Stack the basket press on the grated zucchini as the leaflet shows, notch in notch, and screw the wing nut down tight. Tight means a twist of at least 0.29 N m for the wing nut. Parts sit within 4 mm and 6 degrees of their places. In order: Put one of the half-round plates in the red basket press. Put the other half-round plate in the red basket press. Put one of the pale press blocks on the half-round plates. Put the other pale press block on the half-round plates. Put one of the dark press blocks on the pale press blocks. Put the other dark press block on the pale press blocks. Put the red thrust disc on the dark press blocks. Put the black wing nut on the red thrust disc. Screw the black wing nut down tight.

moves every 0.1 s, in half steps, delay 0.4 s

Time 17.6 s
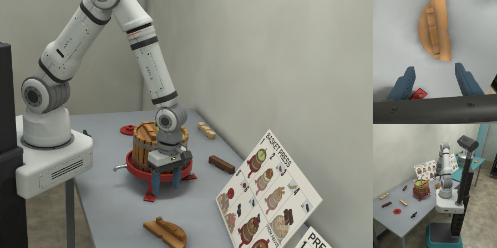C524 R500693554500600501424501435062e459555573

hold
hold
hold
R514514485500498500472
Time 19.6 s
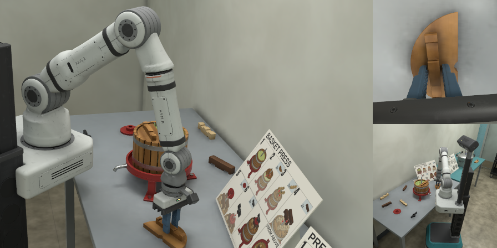C524 R505717548500600500427500432016e473572564

R501470502
R505440507500502500500
R516418523500506500500
R530414542500508500500
R543414557500508500500
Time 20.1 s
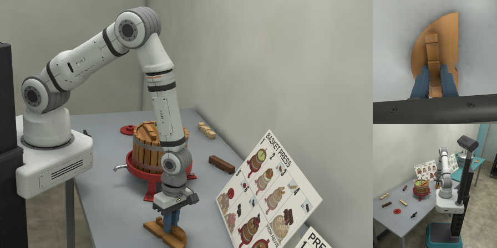C524 R505716549500600500427500432016e472571564

R547418562500508500500
R548422564500510500500
R549424566500510500500
R549424568500510500500
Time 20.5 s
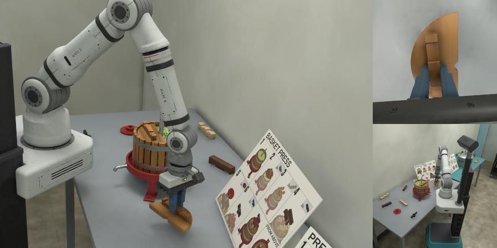C524 R510698556500600500424500435016e465560574

R546426571503510500500
R541428574503510500500
R536430578502510499500
R523432584500510500500
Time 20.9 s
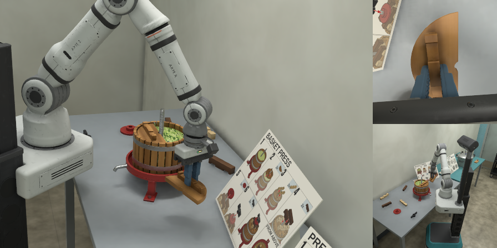C524 R520683570500600500419500441016e460554585

R510434589500510500500
R493440593500510500500
R477448595502512499500
R459460593502512499500
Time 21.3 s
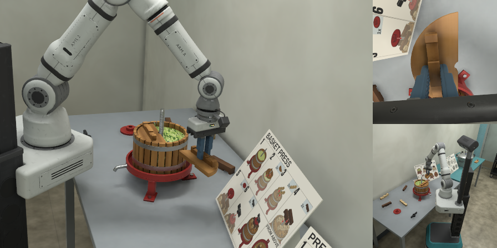C524 R527668586500600500415500447016e456550593

R446470590500510500500
R434478587501510502500
R430484584501510502500
R427494584501510502500
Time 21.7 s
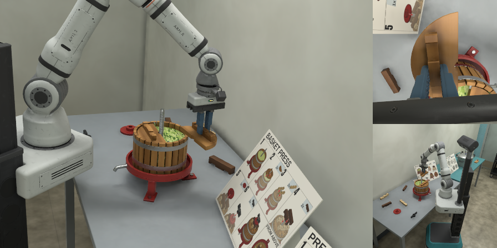C524 R523658605501600500411501454016e447544601

R432508580500510500500
R450534560503510500500
R470556534503508500500
R487554512501506502500
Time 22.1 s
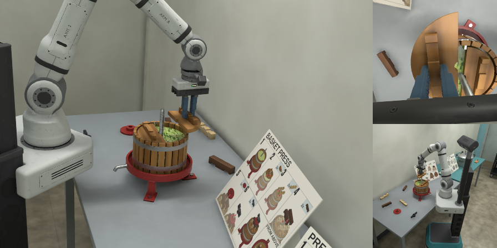C524 R509654622501600500408501460016e436540606

R495534503
R498518501
R502512499
R502508499
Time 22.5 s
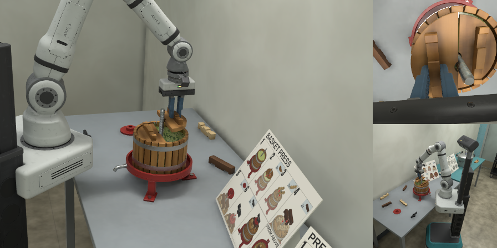C524 R502663631500600501406501466016e437540610

hold
hold
hold
R497506500
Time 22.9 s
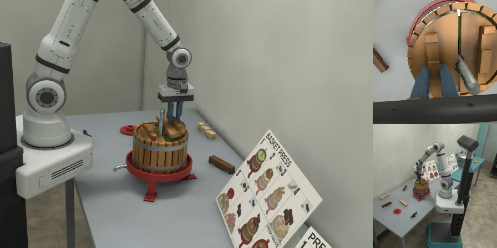C524 R502666631500600501406501466016e439541611

R497516500
R497520500
R500520500
R500520500
R500522500
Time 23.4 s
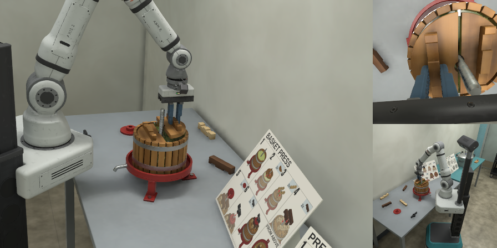C524 R501667631500600501406501466016e440542611

R499516498
hold
hold
hold
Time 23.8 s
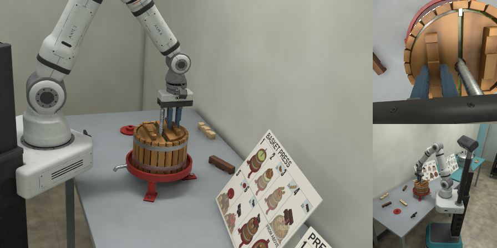C524 R501672631500600501406501466016e443543612

R501500502500500500510
hold
hold
hold
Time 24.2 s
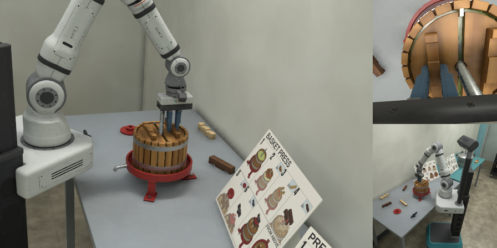C524 R501673631500600501406501466016e444544612

hold
hold
R500468500
R500440503500498500500
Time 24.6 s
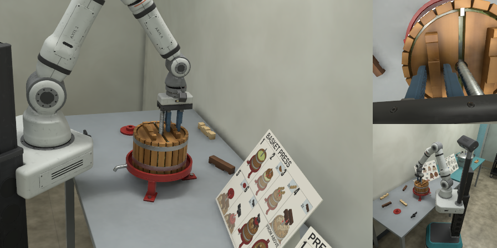C524 R501673631500600501406501466026e444544612

R500436520500484500500
R500458544500468500532
R503480569500460500500
R500494583500460500500
R498506590500460500500
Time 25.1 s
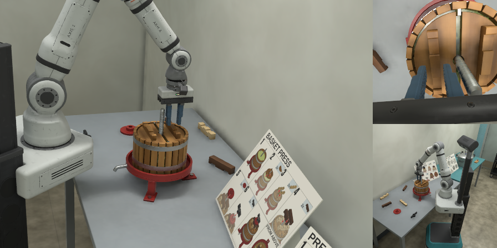C524 R501664632501600501407501462026e438541611

R499514594500460500500
R495522592500460500500
R487528588500460500500
R479536581501460502500
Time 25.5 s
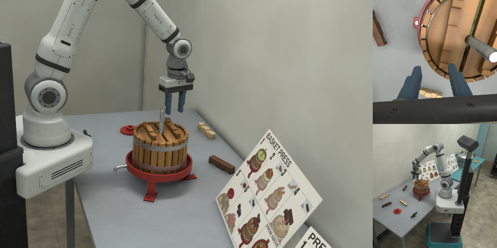C524 R501662648501600500422501438050e438542617

R473540576501460502500
R467548570502460499500
R462552567502460499500
R455556561500460500500
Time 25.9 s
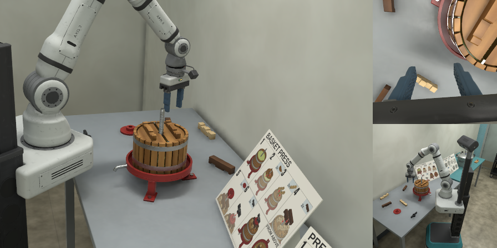C524 R499668666500600500442500418058e442546627

R453560558501460502500
R449564556501460502500
R448564554500460500500
R447566553500460500500
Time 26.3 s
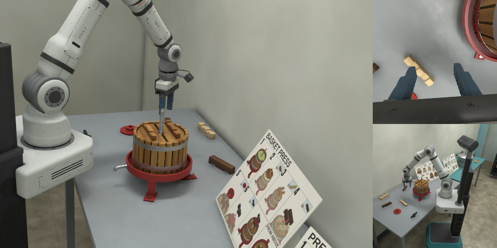C524 R491678680500600500468500405058e444551637

R450566550503460500500
R460564541503462500500
R470558531500468500500
R483544517500480500500
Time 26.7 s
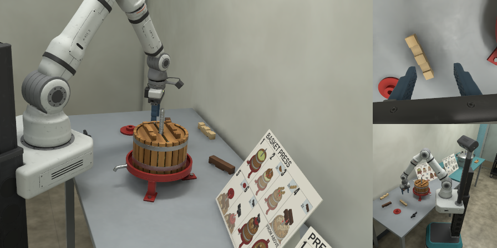C524 R480692691500600499496499400058e445558649

R492528506
hold
R500502497
R502500499
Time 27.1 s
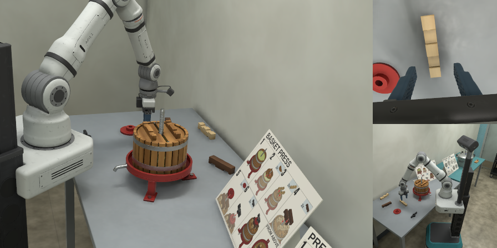C524 R474704698500600499518499402058e445566659

hold
R500504500500500500484
R497518500
R496536498
R499548498
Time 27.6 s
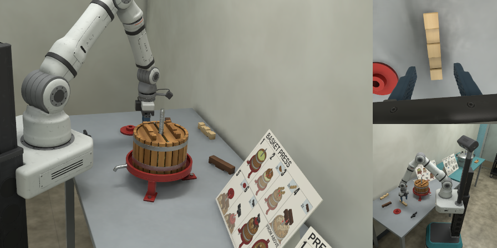C524 R474705698500600500519500402058e446566659

R499548498
R500542500
R500534500
R500522500
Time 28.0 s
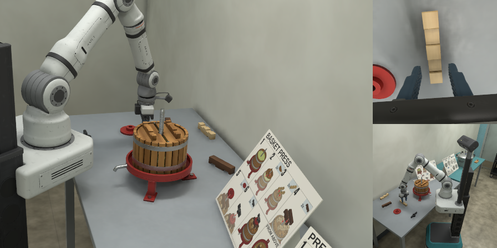C524 R473711698500600500519500402042e448571662

hold
hold
R499498498500502500460
R500498500500502500460
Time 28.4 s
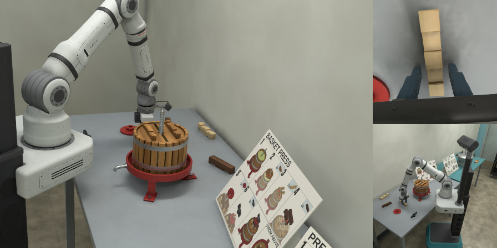C524 R473719698500600500519500402042e450576666

R500500500500500500460
R500500500500500500461
hold
hold
hold
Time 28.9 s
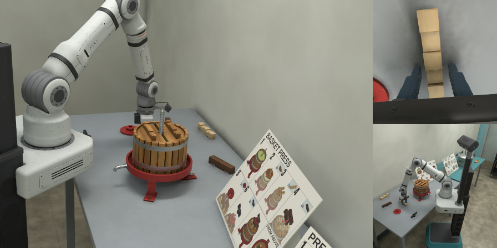C524 R473719698500600500518500402035e450576666

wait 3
R502470499
R504438495500498500500
R512412479500496500500
R524406461500496500500
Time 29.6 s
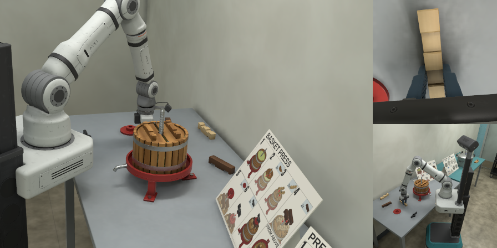C524 R473719698500600500518500402023e450576666

R533404450500496500500
R538408443500496500500
R539412440500494500500
R539414438
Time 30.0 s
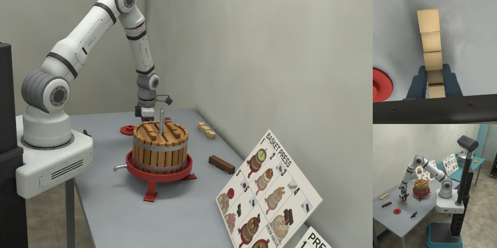C524 R475706695500600500520500402023e447565656

R536416433498496501500
R532418428497496500500
R526422423499494498500
R517428414500494500500
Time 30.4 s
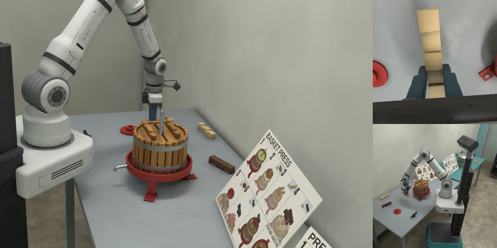C524 R483688684500600501523501403023e444553641

R506438405500494500500
R495450400
R483464397497496500500
R473474397498494501500
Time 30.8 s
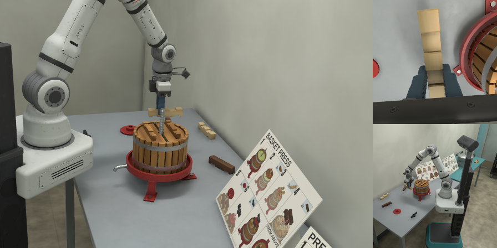C524 R489671669500600501526501403023e437544626

R471488401500494500500
R474498415
R484510447497498500500
R493518480497498500500
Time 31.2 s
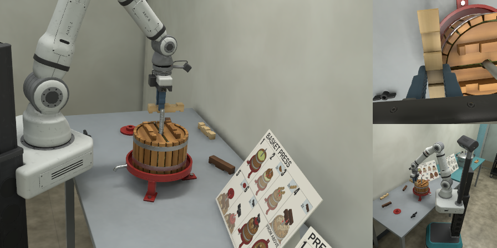C524 R487662648500600501529501404023e427538613

R500518500
R501514502
R500508500
hold
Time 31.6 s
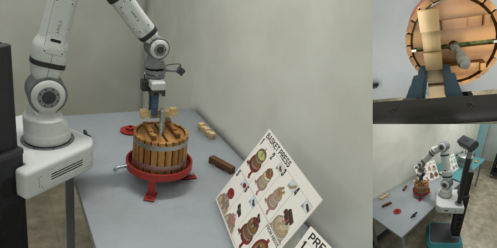C524 R483662633500600501532500405023e423536608

hold
hold
R503506500
R504512499
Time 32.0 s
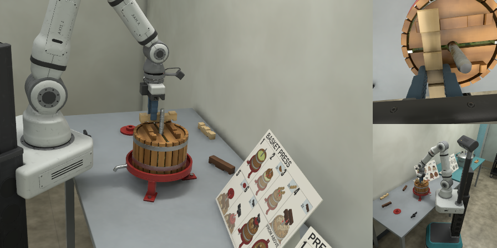C524 R483664634500600500532500405023e425537609

R503516500
R500516500
R500518500
R500518500
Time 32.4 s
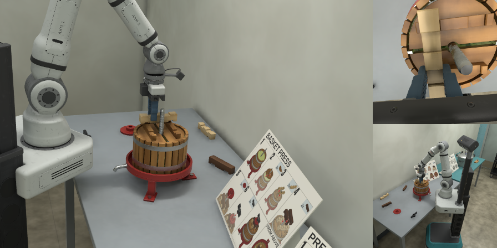C524 R483666634501600500532500405023e426537609

hold
hold
hold
R500500500501500502511
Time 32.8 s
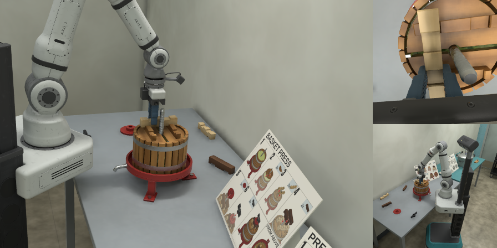C524 R483669634500600500532500405023e429538611

hold
hold
hold
hold
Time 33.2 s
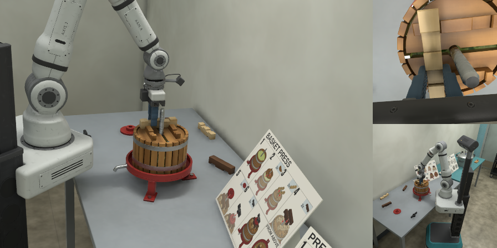C524 R483670634500600500532500405023e430538611

hold
R500470500500496500500
R502442503499492498500
R506432518500480497500
R508444536500468497500
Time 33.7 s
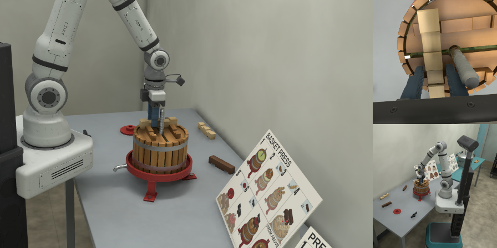C524 R483670634500600501532501405034e430538611

R516468557500460500500
R521490571500460497524
R525510583500460497500
R526522592500460497500
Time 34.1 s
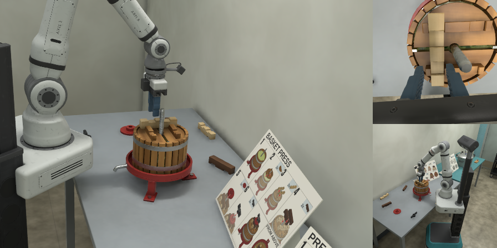C524 R484658637501600501544500410034e422536608

R528534598502460499500
R532542603500462497500
R534546603500462497500
R536546602500462497500
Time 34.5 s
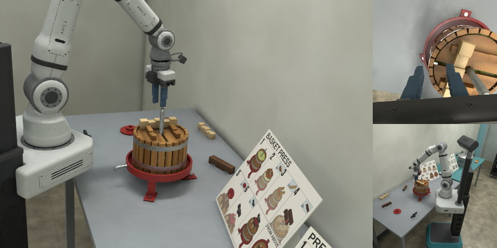C524 R489658653503600501568499427043e428538615

R541548599500460497500
R547548597500460497500
R553548595502462496500
R558548591502462496500
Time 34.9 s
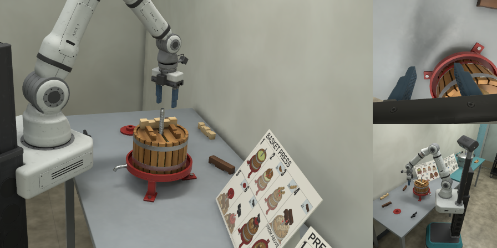C524 R495667674503600501585498448058e440546630

R562546586499462496500
R566546586499460496500
R571548582499460496500
R576548579500462497500
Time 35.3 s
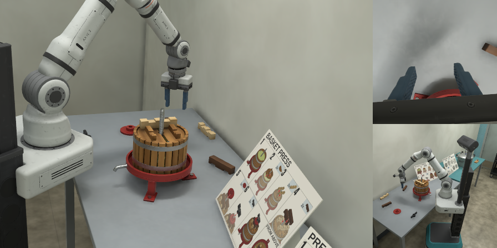C524 R505677694505600502596496473058e451558644

R577548577500462497500
R579546576499462496500
R578548575499462496500
R576550571499462496500
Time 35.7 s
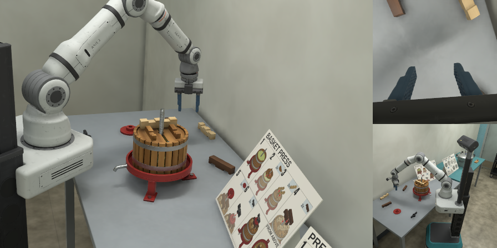C524 R519687711506600502600494501058e461575656

R562552559499466496500
R545548542499472496500
R525536521500484497500
R512524506
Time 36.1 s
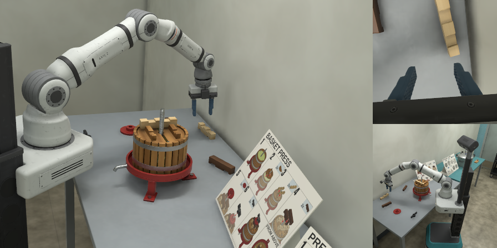C524 R534696726507600503596492528058e470599665

hold
R499504498502500499500
hold
hold
